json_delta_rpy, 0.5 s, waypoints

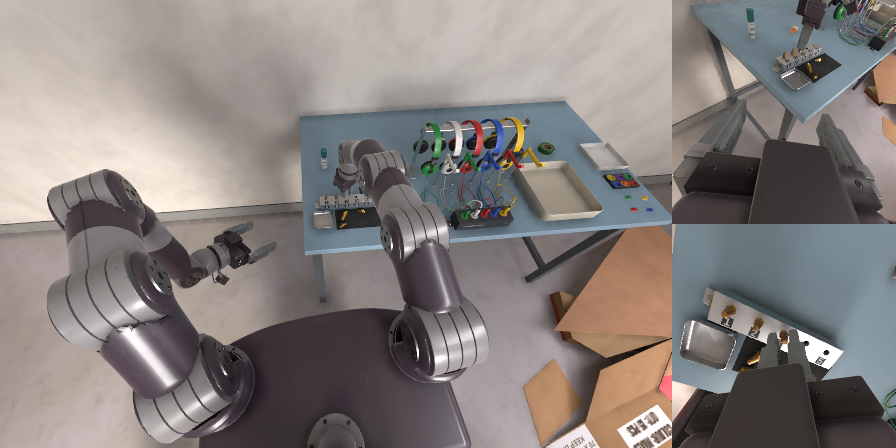R 629 -167 61, 11 0 -99, 54 -84 6, 14. L 444 137 148, 56 -69 -45, -79 -62 -3, 94. Camera 12 -12 842, 53 -10 -84, -18 -98 0

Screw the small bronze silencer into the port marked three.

{"right": {"position": {"x": 0.3, "y": 0.2, "z": -0.4}, "rotation": {"roll": -5.6, "pitch": 3.5, "yaw": 65.8}}, "left": {"position": {"x": 0.2, "y": -0.2, "z": 0.0}}}
